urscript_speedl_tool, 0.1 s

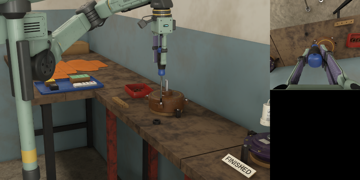R 95 258 1273, 2 100 1, -27 0 96, 31. Base. Camera 1282, 0 28 96, 100 0 0

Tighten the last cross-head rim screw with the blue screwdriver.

speedl(in_tool([0.000, -0.010, -0.003, -0.05, 0.01, -2.17]), a=5)
rq_move(209)
set_base([0.000, 0.000, 0.00])
